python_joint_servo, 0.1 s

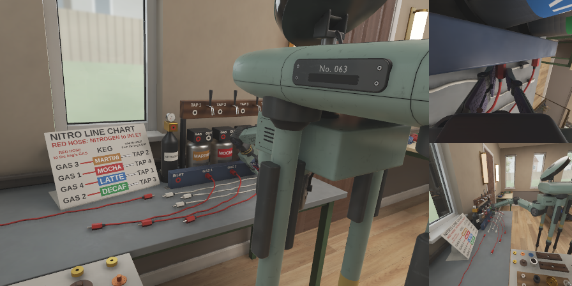R joints 56 100 -113 68 67 -73 15, 835 -423 789, 15 -62 -77, 1 -78 63, 19. Torso joints 599. Base. Camera -226 467 1271, 83 -49 -25, -50 -87 5
arm.servo_j([0.986, 1.750, -1.967, 1.185, 1.178, -1.274, 0.268])
arm.gripper.move(0.019)
torso.move(0.599)
base.move(0.000, 0.000, 0.000)

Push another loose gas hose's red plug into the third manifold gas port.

arm.servo_j([0.959, 1.733, -1.966, 1.136, 1.163, -1.245, 0.249])
arm.gripper.move(0.000)
